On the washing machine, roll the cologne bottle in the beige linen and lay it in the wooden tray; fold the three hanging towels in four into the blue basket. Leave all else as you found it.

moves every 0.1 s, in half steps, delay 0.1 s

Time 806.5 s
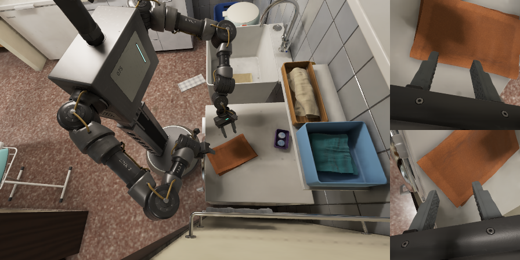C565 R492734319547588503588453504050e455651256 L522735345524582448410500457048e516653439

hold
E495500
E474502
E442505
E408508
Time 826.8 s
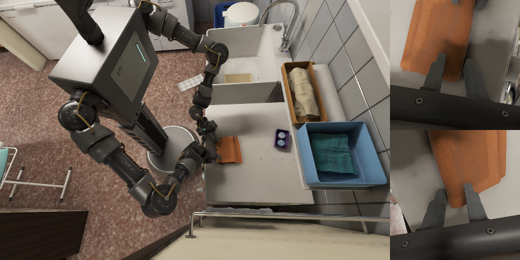C565 R503753317554584503584446504028e450662258 L501751341547569445416554496028e507667425

R471500498 L473498498
R474500500499500498500 L474500500
R478500500 L478500500499500498500
R478500500499500498500 L480500499
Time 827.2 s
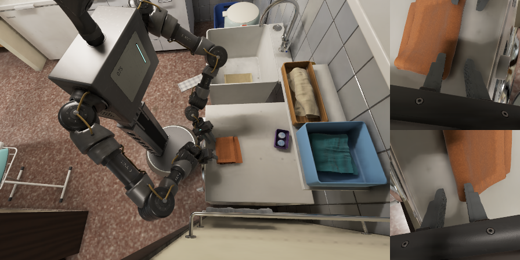C565 R497753317555583503583445504028e447662256 L496751341548568445417555495028e506668423

R483490500 L482492498
R487480499 L487482501
R491466499 L489466500
R491456499 L492454501
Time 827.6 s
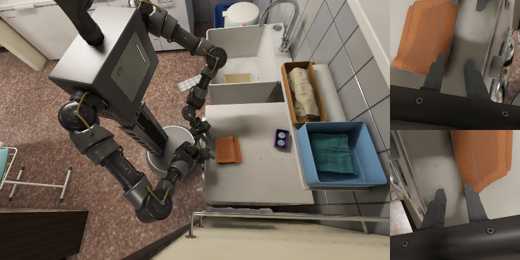C565 R494750317556583503583444504028e446662254 L493749341549568445417556496028e506668421

R489448500 L491446499
R492448501e508470488 L491448499
R494458500 L493458498
R497470499 L496470500
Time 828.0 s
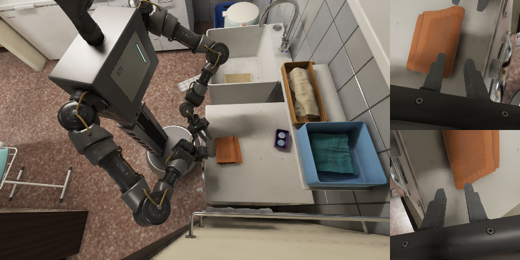C565 R492741317556583503583444504028e445658251 L491739341549568445417556495028e508666424

R498484501500500500500 L498484501
hold
hold
hold
hold
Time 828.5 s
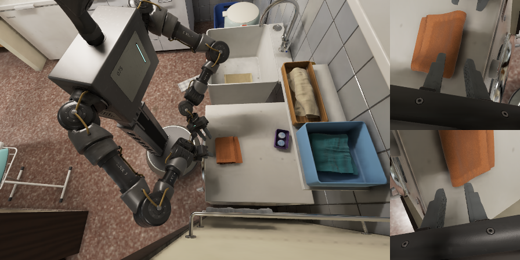C565 R492738317556583503583444504028e446655251 L491737341549568445417556495028e508666426

hold
B500500494
R500500500 B500500484
B500500471
R498500496 L498500496 B500500459
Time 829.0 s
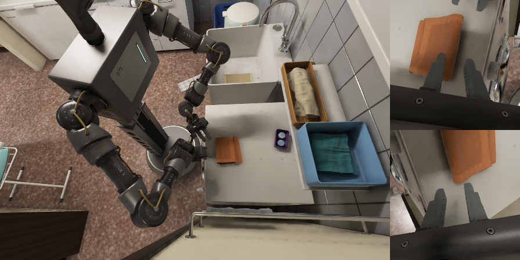C565 R490738314556583501583444502028e444655250 L490737338547568444417556498028e509666424

B500500448
R496500497 B500500440
L497500499 B500500432
B500500427
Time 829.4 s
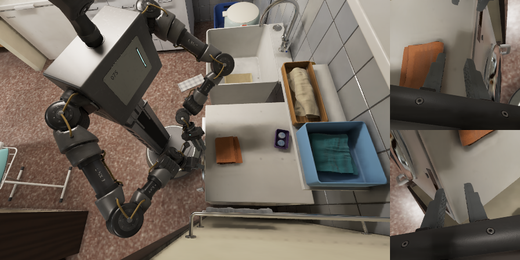C565 R477738299555583493582444489028e424655244 L481737323538568437418556511028e513666407

B500500422
R499500498 B500500420
B500500419
B500500420
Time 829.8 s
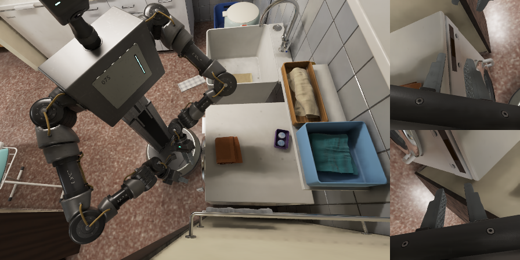C565 R456738283552583480578444471028e391655240 L464737305523568430422556529028e514666380

B500500423
B500500429
R500498503 B500500435
B500500444
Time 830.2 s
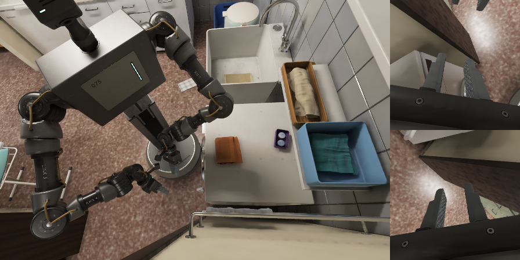C565 R431738271547583470569444455028e359655244 L444737291507568427430556545028e510666353

B500500453
B500500464
R504500502 B500500476
L504500502 B500500489
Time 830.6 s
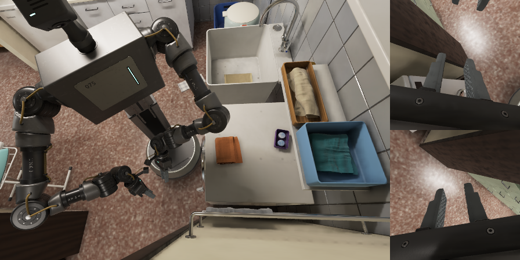C565 R416738268543583464563444446028e339655251 L432737286498568427437556554028e504666337

R506500501
hold
L502498501
hold
